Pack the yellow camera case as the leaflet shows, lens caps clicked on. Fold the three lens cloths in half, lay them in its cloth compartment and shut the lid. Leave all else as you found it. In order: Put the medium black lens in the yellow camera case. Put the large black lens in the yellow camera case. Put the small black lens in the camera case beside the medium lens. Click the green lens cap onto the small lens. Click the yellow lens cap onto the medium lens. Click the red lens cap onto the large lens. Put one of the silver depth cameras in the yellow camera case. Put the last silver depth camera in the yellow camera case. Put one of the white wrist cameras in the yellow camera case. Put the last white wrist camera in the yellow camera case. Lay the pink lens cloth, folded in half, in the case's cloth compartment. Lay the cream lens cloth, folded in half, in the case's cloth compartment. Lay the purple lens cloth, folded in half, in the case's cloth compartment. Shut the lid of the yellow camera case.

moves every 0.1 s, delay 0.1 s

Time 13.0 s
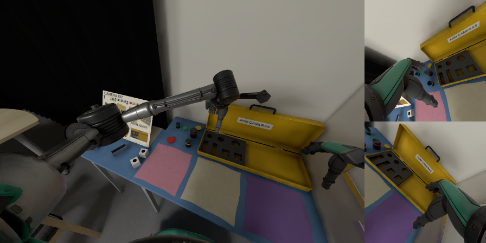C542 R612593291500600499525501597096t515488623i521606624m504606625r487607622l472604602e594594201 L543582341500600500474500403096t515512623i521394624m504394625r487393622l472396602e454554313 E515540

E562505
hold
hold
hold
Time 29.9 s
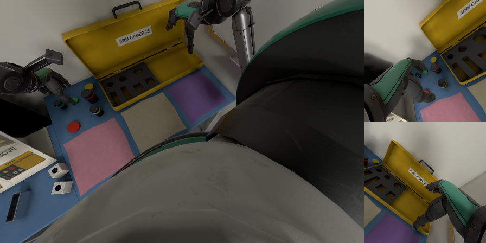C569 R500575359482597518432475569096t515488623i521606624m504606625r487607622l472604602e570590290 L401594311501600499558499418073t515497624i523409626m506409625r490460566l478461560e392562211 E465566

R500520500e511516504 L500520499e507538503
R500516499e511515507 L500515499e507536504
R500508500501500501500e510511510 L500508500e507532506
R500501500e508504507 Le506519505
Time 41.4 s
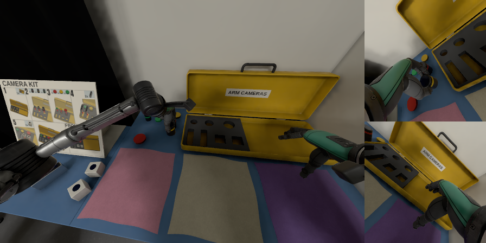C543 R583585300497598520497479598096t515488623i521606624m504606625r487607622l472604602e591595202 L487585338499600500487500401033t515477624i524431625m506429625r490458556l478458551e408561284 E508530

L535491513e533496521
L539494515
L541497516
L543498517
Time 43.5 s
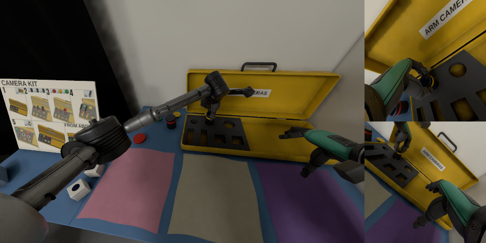C543 R583584300497598520497479598096t515488623i521606624m504606625r487607622l472604602e591595202 L529590356499600501487501401033t516477624i524431625m506429625r490457556l478458551e450557296 E508530

L499504502
L500504501
L500504500
L500505500
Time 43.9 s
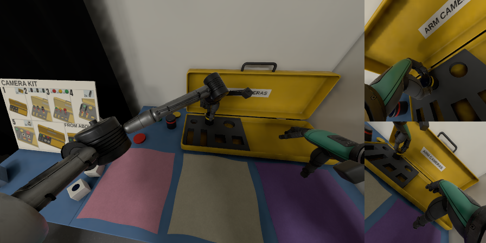C543 R583584300497598520497479598096t515488623i521606624m504606625r487607622l472604602e591595202 L529592357499600501487501401033t515477624i524431625m506429625r490457556l478458551e450558296 E508530

L500505500
L500505500
L500506500
L499507500
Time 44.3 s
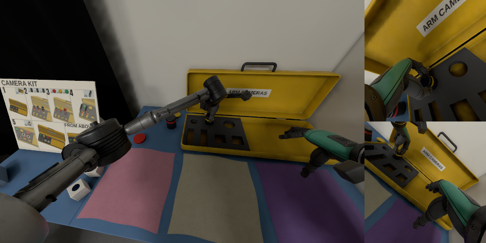C543 R583584300497598520497479598096t515488623i521606624m504606625r487607622l472604602e591595202 L529594357499600501487501401033t515477624i524431625m506429625r490457556l478458551e450559295 E508530

L500507499
L500506500
L500503500
hold
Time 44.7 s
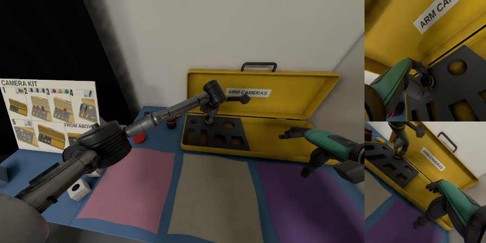C543 R583584300497598520497479598096t515488623i521606624m504606625r487607622l472604602e591595202 L529597357499600501487501401033t515477624i524431625m506429625r490457556l478458551e450560295 E508530

hold
L500500500
L500501500t501485496i499509498m499507498
Lt500495499i500503499m500502499
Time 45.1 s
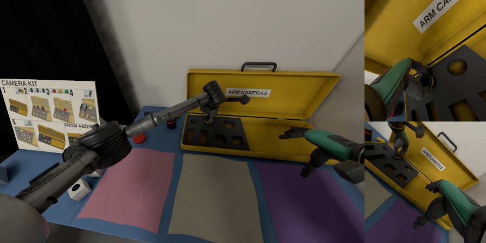C543 R583584300497598520497479598096t515488623i521606624m504606625r487607622l472604602e591595202 L529597357499600501487501401033t515477624i524431625m506429625r490457556l478458551e450560295 E508530

Lt500501500i500499500m500499500
Lt500501500i500498500
Lt500502500i500498500m500498500
Lt500502500i500498500m500498500
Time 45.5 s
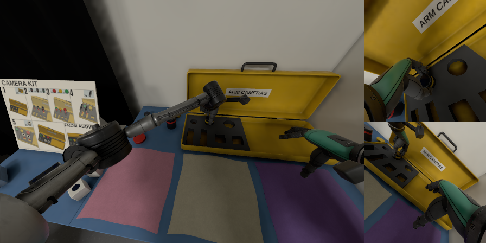C543 R583584300497598520497479598096t515488623i521606624m504606625r487607622l472604602e591595202 L529598357499600501487501401037t515479624i524428626m506427625r490457556l478458551e450560295 E508530

Lt500505500i500494500m500494500r500501501l500501501
Lt500509500i500490500m500491500r500501502
Lm500494500r500502506l500501504
Lt500505500r500501504l501503505
Lr500503504l501502506
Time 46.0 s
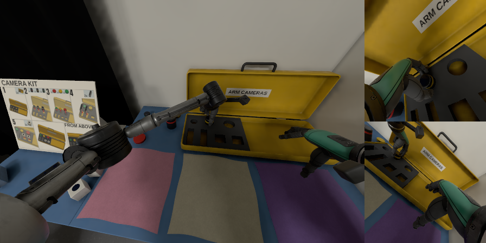C543 R583584300497598520497479598096t515488623i521606624m504606625r487607622l472604602e591595202 L529598357499600501487501401053t515487624i524419626m506419625r490458558l478459552e450560295 E508530

Lr500501505
Ll500499503
Ll500500502
Lr500500502
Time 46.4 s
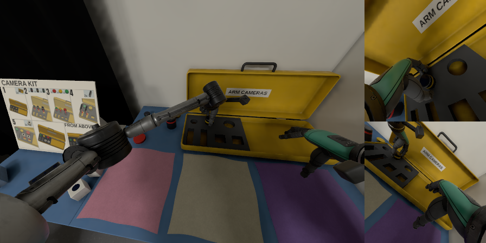C543 R583584300497598520497479598096t515488623i521606624m504606625r487607622l472604602e591595202 L529598357499600501487501401056t515489624i524418625m506419625r490460564l478461558e450560295 E508530

Lr500500501
hold
L500499499
L500494499
L499488500
L497484499
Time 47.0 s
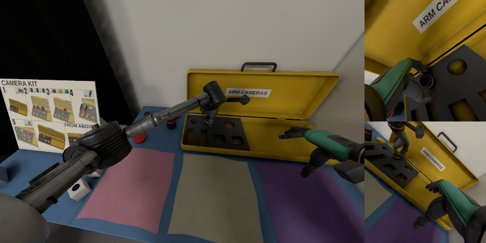C543 R583584300497598520497479598096t515488623i521606624m504606625r487607622l472604602e591595202 L529597357499600501487501401056t515489624i524418625m506419625r490460566l478461559e450560295 E508530

L494484498t500502500i499497500m500497500
L488483496t500506500i499494500m500493500
L483483495
L477484494i500497500e477496501
